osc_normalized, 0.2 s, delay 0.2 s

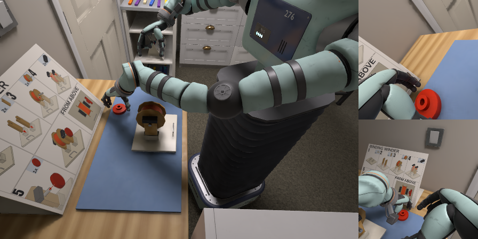R 403 -192 202, 20 58 -79, 93 -37 -3, 40, tips 13 3 105, 13 75 105, 5 37 62. L 553 -149 29, 0 -1 -100, -81 59 -1, 66, tips 13 0 105, 20 -79 105, 5 -79 105. Base. Camera 540 411 548, -26 -61 -75, -93 36 4

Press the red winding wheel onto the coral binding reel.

[0.000, 0.000, 0.000, 0.000, 0.000, 0.000, 0.00, 0.000, 0.000, 0.000, 0.000, 0.000, 0.000, 0.000, 0.000, 0.000, 0.000, 0.000, -0.013, 0.000, 0.000, 0.000, -0.35, 0.001, -0.009, 0.000, 0.000, 0.000, 0.000, 0.000, 0.014, 0.000, 0.000, 0.000, 0.000]
